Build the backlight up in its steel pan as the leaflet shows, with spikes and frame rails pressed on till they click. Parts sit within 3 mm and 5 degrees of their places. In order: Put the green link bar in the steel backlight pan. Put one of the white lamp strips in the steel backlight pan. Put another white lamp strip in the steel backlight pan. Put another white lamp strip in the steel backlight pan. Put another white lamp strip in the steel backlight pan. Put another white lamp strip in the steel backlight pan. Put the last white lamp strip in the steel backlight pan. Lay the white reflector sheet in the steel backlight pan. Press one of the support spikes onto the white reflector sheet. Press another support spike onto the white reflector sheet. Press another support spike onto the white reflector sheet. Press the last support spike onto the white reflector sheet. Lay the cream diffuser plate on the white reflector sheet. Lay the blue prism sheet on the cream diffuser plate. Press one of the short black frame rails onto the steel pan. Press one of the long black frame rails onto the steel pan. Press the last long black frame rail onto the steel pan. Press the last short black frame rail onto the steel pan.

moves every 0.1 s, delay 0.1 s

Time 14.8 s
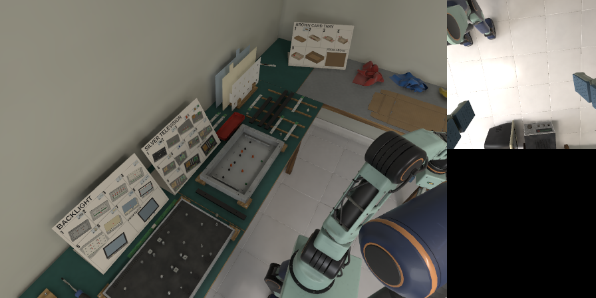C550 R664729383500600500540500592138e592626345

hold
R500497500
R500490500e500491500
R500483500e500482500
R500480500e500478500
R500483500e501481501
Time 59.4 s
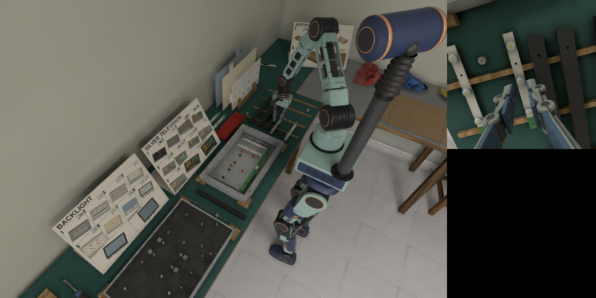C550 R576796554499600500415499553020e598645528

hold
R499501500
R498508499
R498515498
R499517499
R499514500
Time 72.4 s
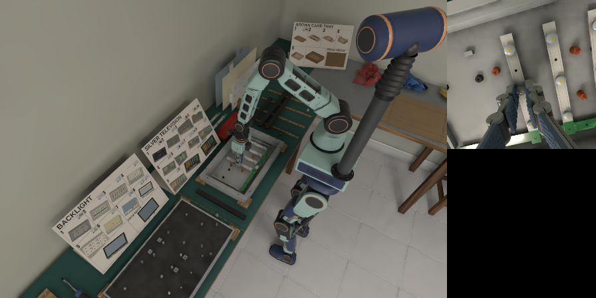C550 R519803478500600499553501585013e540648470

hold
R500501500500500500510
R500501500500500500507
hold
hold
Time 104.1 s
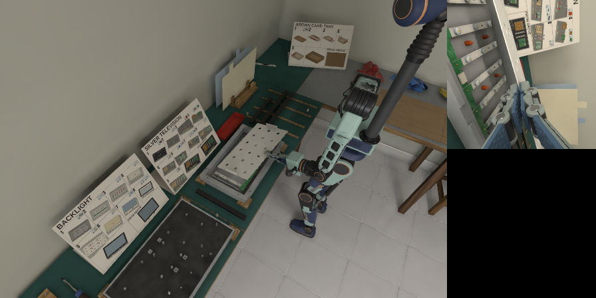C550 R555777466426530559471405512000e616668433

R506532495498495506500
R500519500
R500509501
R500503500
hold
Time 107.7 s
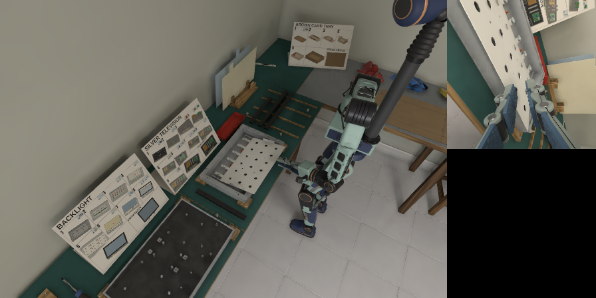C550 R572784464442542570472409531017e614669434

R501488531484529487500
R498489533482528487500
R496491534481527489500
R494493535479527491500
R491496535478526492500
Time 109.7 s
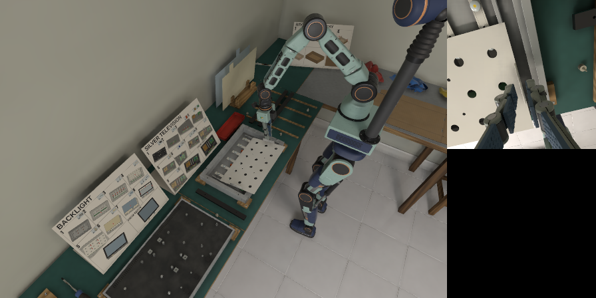C550 R558789514518598489553500585017e590645531

R503516498
R502514499
R502510499
R501507499
R501504500
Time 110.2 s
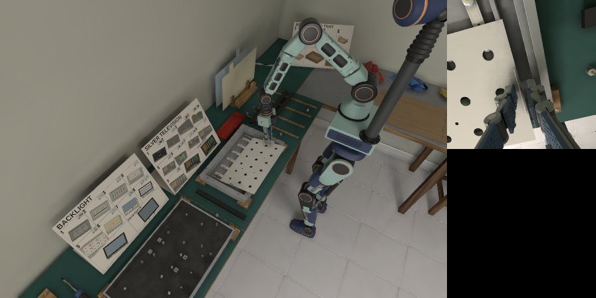C550 R560796513517598489553501585017e586649531

hold
hold
R500500500500501500483
hold
hold
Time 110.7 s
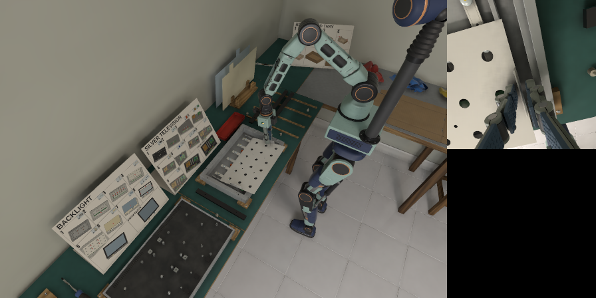C550 R560797513517598489553501585012e586650531

hold
hold
hold
hold
hold
R498488501
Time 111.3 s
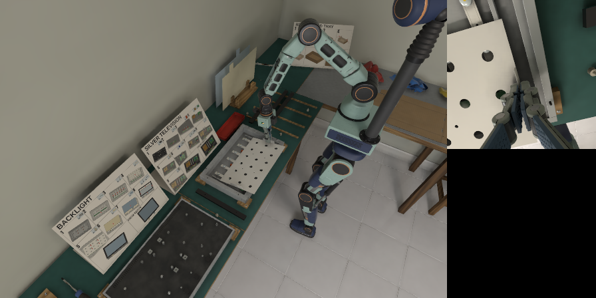C550 R560797513517598489553501585001e586650531

R495475503500500501500
R488467508500500503500
R480470514502500506500
R472494518506500510500
R470520519510500513500
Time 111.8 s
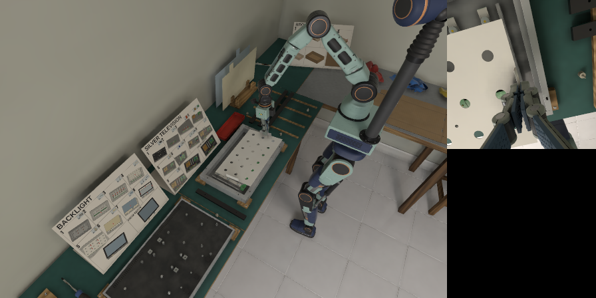C550 R553785517510599491553502585001e593641531

R480531512508500509500
R492528504
R499519501
R500510500
R501504500
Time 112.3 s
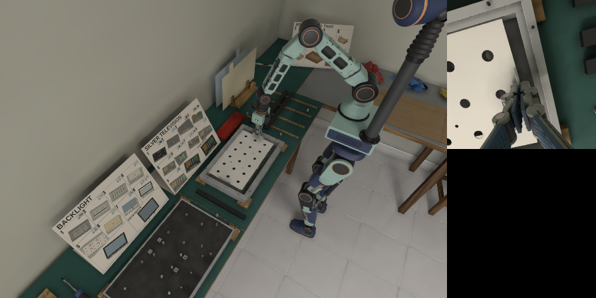C550 R546797522500600500553500585001e585648525

hold
hold
hold
R499503499499500500500
R499507499
R500508500
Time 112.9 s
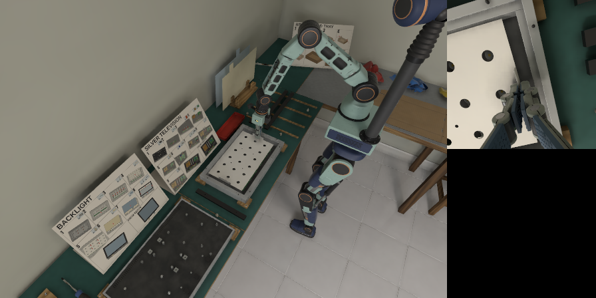C550 R546799521500600499553501585001e584649525

R500506500
R500506500499499501500
R500506500
R500504500
hold
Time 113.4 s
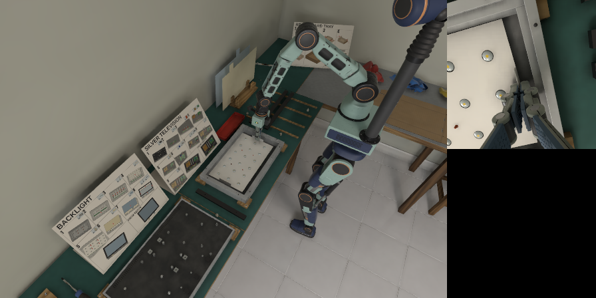C550 R546802521499600498553502585001e583652526

hold
R500501500500500500510
R500501500500500500504
hold
hold
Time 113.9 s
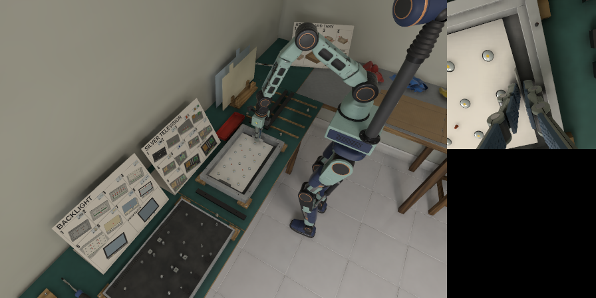C550 R546803521499600498553502585010e582652526

hold
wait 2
R500486501
R503471502
R513464511499501499500e527472514
R526466522498502499514e533472525
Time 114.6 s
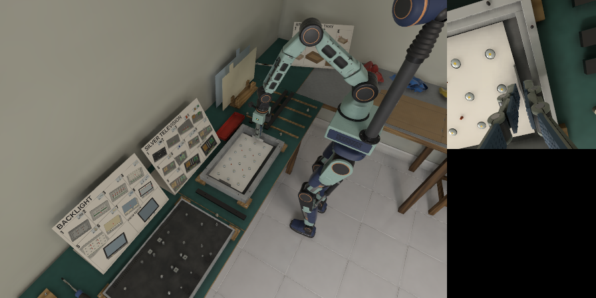C550 R547794522499600498553502585010e586647526

R539480534497503498500
R547495540496504498500
R550504542496504498500
R552507543497504498500
R552507542498504498500
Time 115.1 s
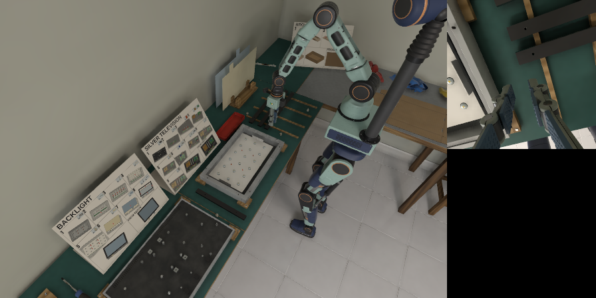C550 R570788542501600493558505581024e603638543

R552506541499504499500
R552503541501505499500
R554500541502505499500
R553496540502505499500
R554494540502505500500
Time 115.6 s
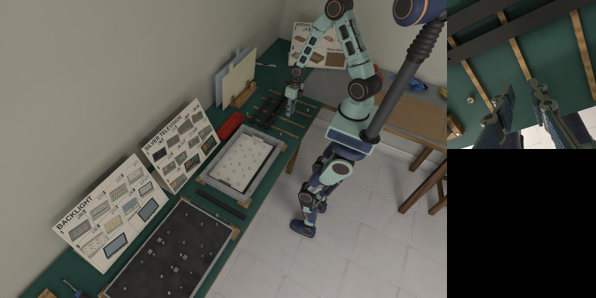C550 R598790565501600493565505576024e620636559

R553494539503505500500
R552496539504505500500
R552503538504504500500
R547512533503504501500
R530522520502503500500
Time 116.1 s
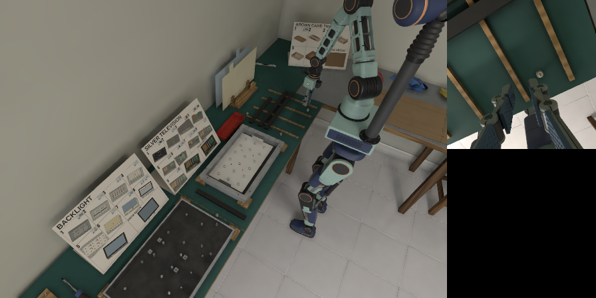C550 R626789586500600498571502570024e642635566

R510527508
R499519501
hold
R500499499501500500500
R500499499
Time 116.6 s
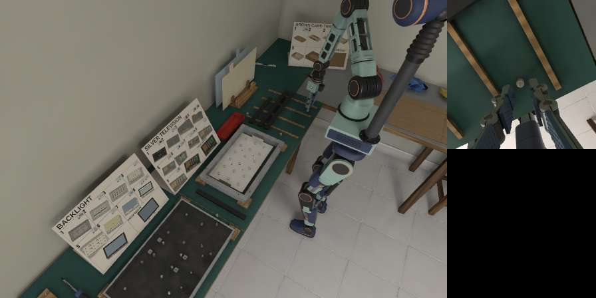C550 R631798590499600499573501569024e643642574

hold
R500501501
R499508500
R498515499
R499517499
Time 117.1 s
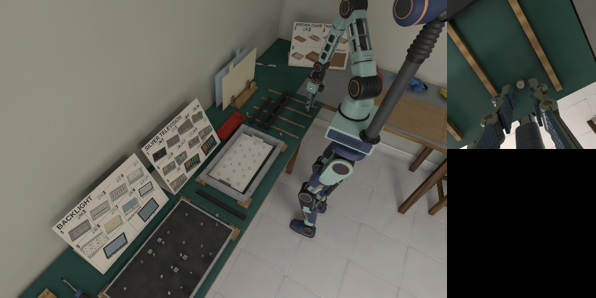C550 R631800590499600500573501569024e642643575

R499514500
R500510500
R500506500
R500503500
R500502500
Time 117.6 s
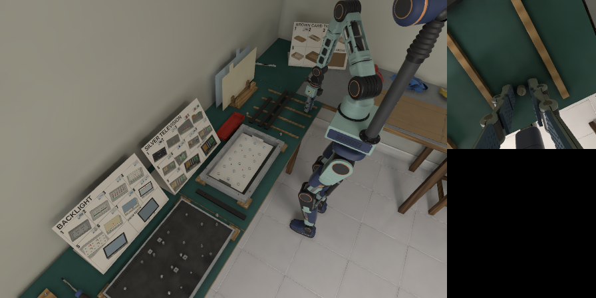C550 R631806590499600499573501569024e638649579

hold
hold
R500500499500500500476
hold
R500500500
hold
